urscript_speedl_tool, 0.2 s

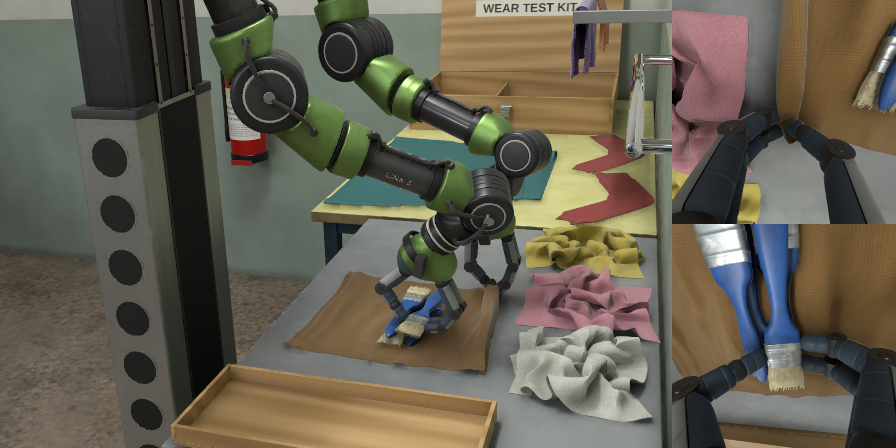R 96 586 1153, -16 99 3, 91 16 -39, 30, tips 0 -24 129, 12 23 130, -12 23 131. L 242 580 1280, 13 99 -4, -94 14 32, 0, tips 0 6 146, 12 -4 147, -12 -6 147. Base. Camera 1405, -2 34 94, 100 5 0

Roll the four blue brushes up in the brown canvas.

speedl(in_tool([0.002, 0.005, -0.008, 0.00, 0.00, 0.00]), a=5) # right
rq_move(196) # right
set_thumb([0.000, -0.009, -0.001]) # right
set_index([0.000, 0.014, 0.005]) # right
set_middle([0.000, 0.014, 0.004]) # right
speedl(in_tool([0.000, 0.000, 0.000, 0.00, 0.00, 0.00]), a=5) # left
rq_move(255) # left
set_thumb([0.000, 0.000, 0.000]) # left
set_index([0.000, 0.000, 0.000]) # left
set_middle([0.000, 0.000, 0.000]) # left
set_base([0.000, 0.000, 0.00])
